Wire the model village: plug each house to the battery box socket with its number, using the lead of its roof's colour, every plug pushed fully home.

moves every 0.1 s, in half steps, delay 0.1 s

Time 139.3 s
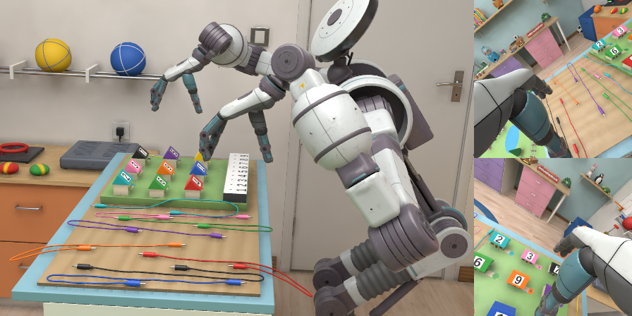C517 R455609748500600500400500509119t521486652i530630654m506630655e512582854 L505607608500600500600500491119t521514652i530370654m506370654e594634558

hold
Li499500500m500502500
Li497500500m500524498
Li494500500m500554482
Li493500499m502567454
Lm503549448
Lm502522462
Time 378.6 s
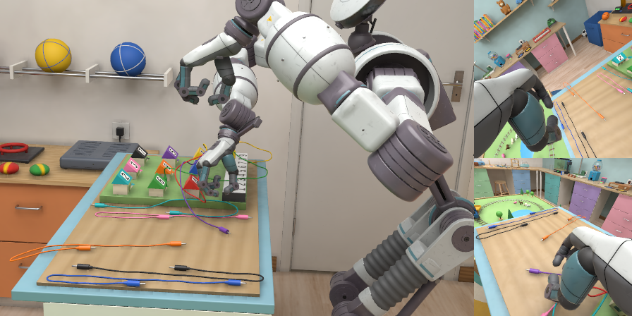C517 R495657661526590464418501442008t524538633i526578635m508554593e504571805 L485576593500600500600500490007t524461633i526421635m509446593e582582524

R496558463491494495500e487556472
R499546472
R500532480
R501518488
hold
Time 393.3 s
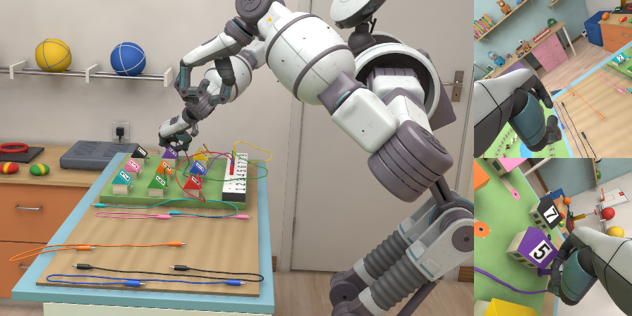C517 R450657793512584553402500522000t523549632i528563633m509556579e536562842 L485576592500600500600500491007t524461633i526421635m509446593e583581524

Rt502505498i500497499
R500502516t502503500i500500501m500500502
Rm500499504
Rm500499505
Rm500499504
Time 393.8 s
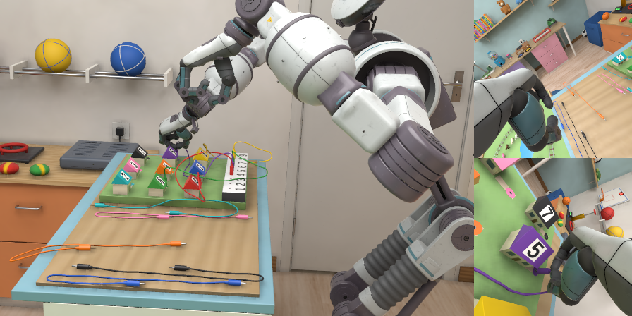C517 R450656795512584553402500522000t523548633i529563633m509555581e537562842 L485576592500600500600500490007t524461633i526421635m509446593e583582524

Rt501504499i499499501
Rt502505498i500499500
Ri500498500m500501499
Rt502506498m500501498
Rt502507497i500497499m500501497
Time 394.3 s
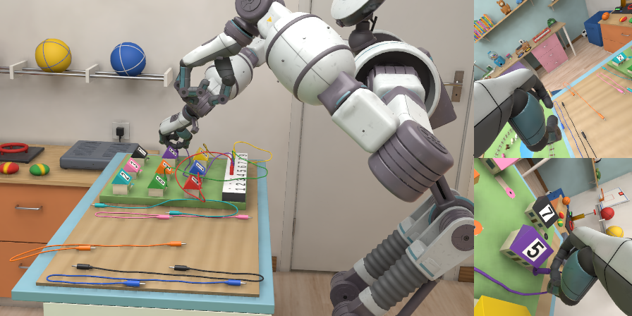C517 R450656795512584553402500522000t523548633i529563633m509555583e537562842 L485576592500600500600500490007t524461633i526421635m509446593e583582524

hold
Rt502508497m500500498
Rm500500498
Rm500500498
hold
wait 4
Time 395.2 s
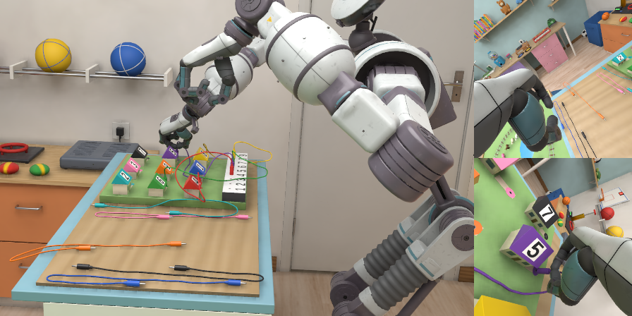C517 R450656795512584553402500522000t523548632i528563633m509555579e537562842 L485576592500600500600500490007t524461633i526421635m509446593e583582524

hold
hold
hold
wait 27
R503498510
R505494507
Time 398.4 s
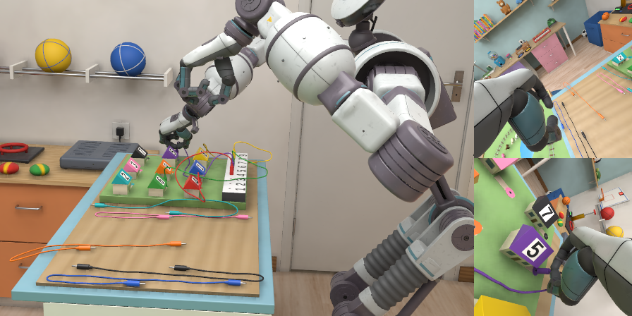C517 R451656795512584553402500522000t523548633i528563633m509555579e537562842 L485576592500600500600500490007t524461633i526421635m509446593e583582524

R504490502
R504488500t502506498
R502492504t502507497i501496498
R499502510
R496506514i501495498
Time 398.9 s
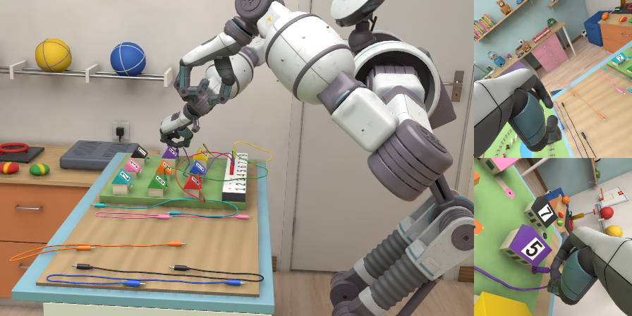C517 R451655795512584553403500522000t524549633i528564634m509555579e537562843 L485576593500600500600500490007t524461633i526421635m509446593e583581524

R496508514
R497510510
R499512506
R498508500t502507497
R498504496
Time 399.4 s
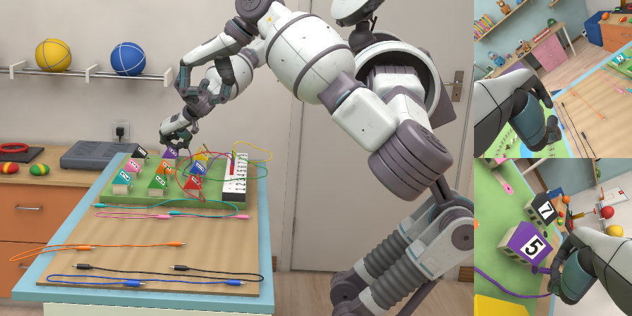C517 R450658796512584553403500523000t523549633i528564634m509555579e537563843 L485576593500600500600500490007t524461633i526421635m509446593e583582524

R496500496
R498500496
R498502498
Rt502508496i501494497
hold
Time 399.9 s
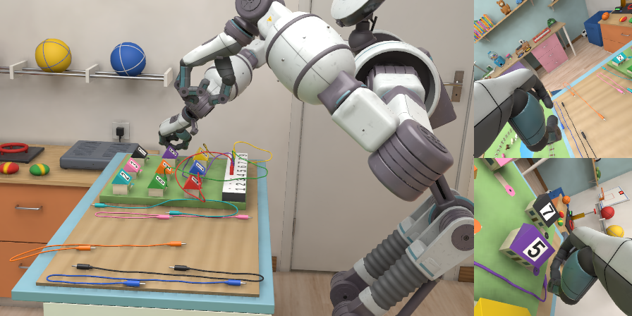C517 R450658796512584553403500523000t523549633i528564634m509555579e537563842 L485576593500600500600500490007t524461633i526421635m509446593e583582524

Rt501504498i500498499m500501497
Rt501501499i500500501m500500499
Ri500501500m500499503
Rt501501499m500499505
Rt501498499i500504500m500499506
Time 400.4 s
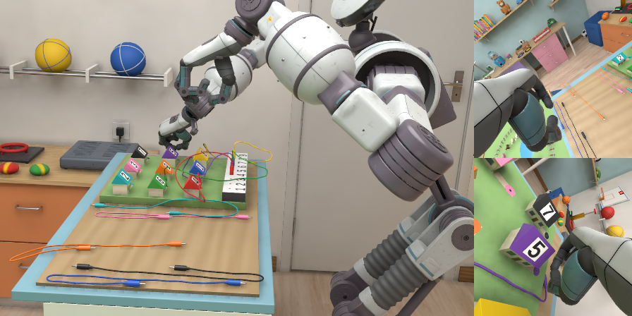C517 R450658795512584553403500523000t523549633i528565635m509555581e537563842 L485576593500600500600500490007t524461633i526421635m509446593e583582524

R500496500t501492500i499510501m500499508
R500482500t500489501i498513501m500499509
R500464500t500491501m500501508
R500442500m500501505
R500428500e513464508
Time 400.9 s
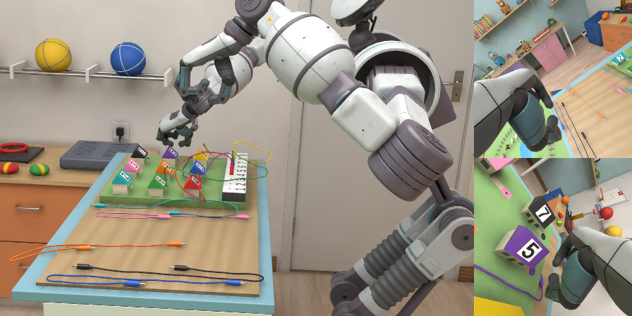C517 R450651796512584553403500523008t524538633i526578636m509555592e538561843 L485576593500600500600500490007t524461633i526421635m509446593e583582524

R500420500
R500422500t500501500
R498430500i500499500
R498448500e510476503
R500472500
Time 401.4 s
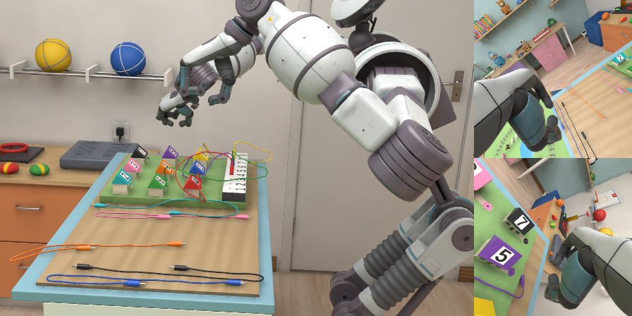C517 R450633795512584553403500522008t524538633i526578636m509555593e542553845 L485576593500600500600500490007t524461633i526421635m509446593e583582524

hold
R500500500
hold
hold
R507502513494502501500
R514504534483504504500
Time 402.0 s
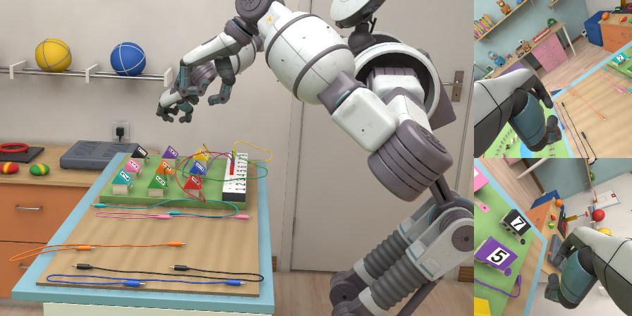C517 R450632796512585552403500523007t524538633i526578636m509555593e543553846 L485576593500600500600500490007t524461633i526421635m509446593e583582524

R520508551473506507500
R522512553467506508500
R521516547465508510500
R518520538463508510500e586526542
R512522532462508512500e580522536
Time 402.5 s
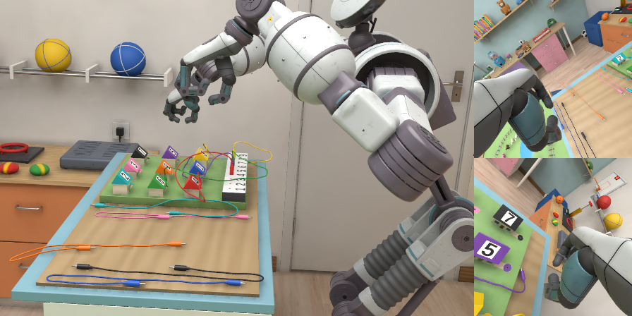C517 R455636807508596527404500529007t524538633i526578636m509555593e563560858 L485576593500600500600500490007t524461633i526421635m509446593e582582524

R511526527462508512500
R511530525462510514500
R511532523462510514500
R510534521464508514500
R508536517464508514500
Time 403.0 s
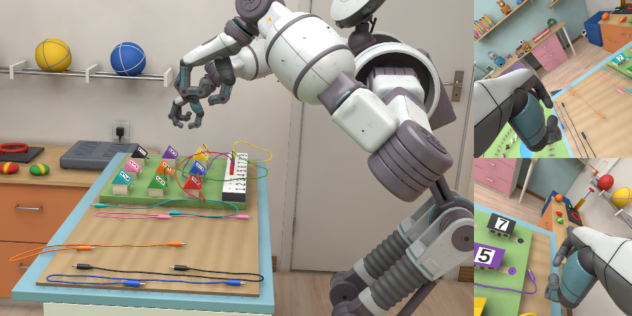C517 R457644811498600495407500536007t524538633i526578636m509555593e581567864 L485576593500600500600500490007t524461633i526421635m509446593e582582524

R507538513464508516500
R505540511464510516500
R505546511464508516500
R503552508464508516500
R504558504470508515500
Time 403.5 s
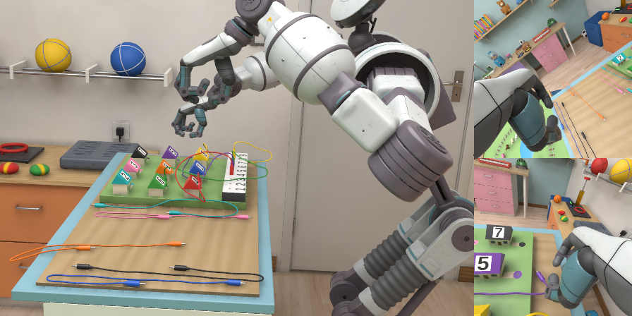C517 R458654813484592465409500542007t524538633i526578636m509555593e592573866 L485576593500600500600500490007t524461633i526421635m509446593e582582524

R504564502479506512500
R502560500
R500548498496500504500e488506499
R498530498
hold
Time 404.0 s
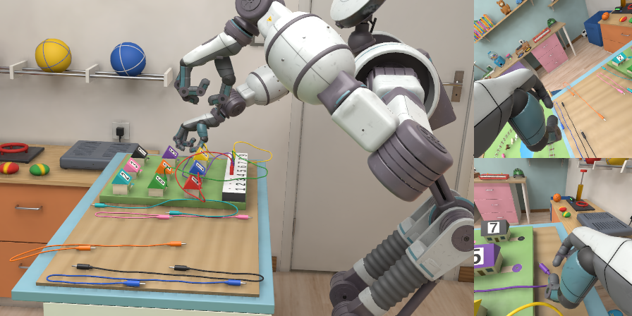C517 R458667812478587456410500544007t524538633i526578636m509555593e591575866 L485576593500600500600500490007t524461633i526421635m509446593e582582524

hold
hold
hold
R489508491500502498500t500498500i499502500
R476518483500504498500
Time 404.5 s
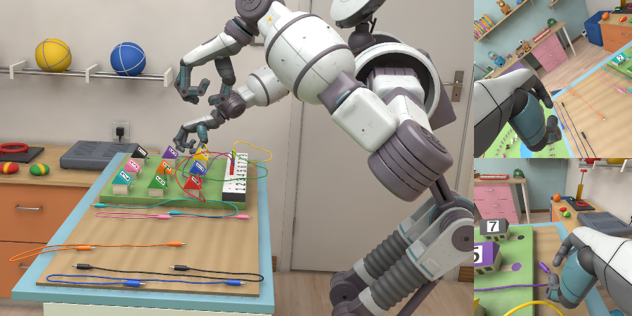C517 R457668812478587457411500545008t524538633i526578636m509555593e590576866 L485576593500600500600500490007t524461633i526421635m509446593e582582524

R469526476500506500500i500502500
R469528476500510500500
R482526484
R491522493
hold
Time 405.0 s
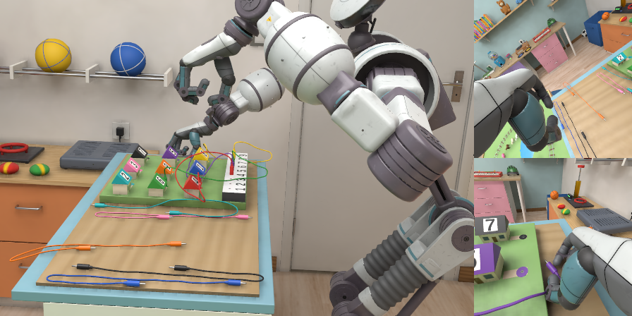C517 R451674808477587457413501549010t524536633i526580636m509555593e582579864 L485576593500600500600500490007t524461633i526421635m509446593e582582524

R500508498
R500506500502502500500t501499500
Rt500504500i500496500
Rt500505501i500495500
Ri500495500
